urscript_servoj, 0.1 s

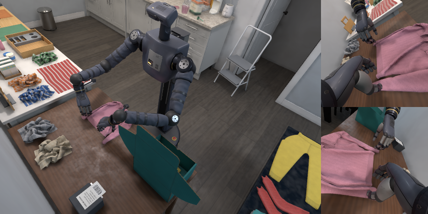R joints 42 23 -30 79 66 -84 -47, 581 -137 68, -3 0 -100, 29 96 -1, 47, tips 15 16 124, 21 78 125, 4 78 126, -12 78 122, -27 80 109. L joints 47 25 -44 83 68 -74 -33, 575 80 73, -3 0 -100, -36 93 1, 47, tips 15 -16 125, 21 -78 125, 4 -77 125, -13 -78 121, -27 -80 109. Torso joints 703. Base. Camera 959 757 1057, -56 -43 -71, -69 72 11
servoj([0.7316, 0.4092, -0.5181, 1.3800, 1.1585, -1.4585, -0.8176]) # right
rq_move(129) # right
set_thumb([0.015, 0.016, 0.124]) # right
set_index([0.021, 0.078, 0.125]) # right
set_middle([0.004, 0.078, 0.126]) # right
set_ring([-0.012, 0.078, 0.122]) # right
set_little([-0.027, 0.080, 0.109]) # right
servoj([0.8188, 0.4346, -0.7684, 1.4446, 1.1922, -1.2893, -0.5688]) # left
rq_move(131) # left
set_thumb([0.015, -0.016, 0.125]) # left
set_index([0.021, -0.078, 0.125]) # left
set_middle([0.004, -0.077, 0.125]) # left
set_ring([-0.013, -0.078, 0.121]) # left
set_little([-0.027, -0.080, 0.109]) # left
set_torso([0.703])
set_base([0.000, 0.000, 0.0000])

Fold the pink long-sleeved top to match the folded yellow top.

servoj([0.7879, 0.3646, -0.5436, 1.2092, 1.2113, -1.4795, -1.0008]) # right
set_thumb([0.015, 0.015, 0.125]) # right
set_middle([0.004, 0.078, 0.125]) # right
servoj([0.8588, 0.3698, -0.7863, 1.2623, 1.2701, -1.3061, -0.7858]) # left
rq_move(130) # left
set_thumb([0.015, -0.015, 0.124]) # left
set_middle([0.004, -0.078, 0.125]) # left
set_little([-0.028, -0.080, 0.109]) # left
